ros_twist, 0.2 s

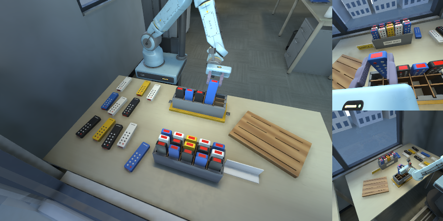R 443 448 205, 98 -1 -21, 0 -100 3, 39. Base. Camera 999 465 624, -61 -26 -75, -33 94 -5

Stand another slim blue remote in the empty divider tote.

twist: {linear: {x: 0.000, y: 0.000, z: -0.120}, angular: {x: 0.00, y: 0.00, z: 0.00}}
gripper: {position: 0.000}
cmd_vel: {linear: {x: 0.000, y: 0.000}, angular: {z: 0.00}}
